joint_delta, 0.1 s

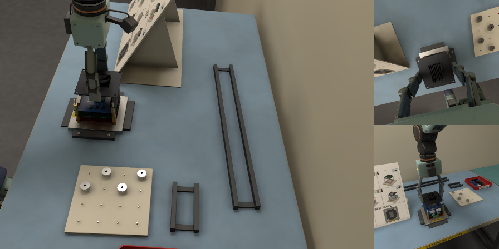R joints -31 10 -13 108 2 62 18, 427 143 115, 0 0 -100, 0 -100 0, 88. Torso joints 226. Base. Camera 585 -499 675, 6 68 -73, 100 1 9

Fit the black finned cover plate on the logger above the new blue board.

R498497502521500482503488 B500500500
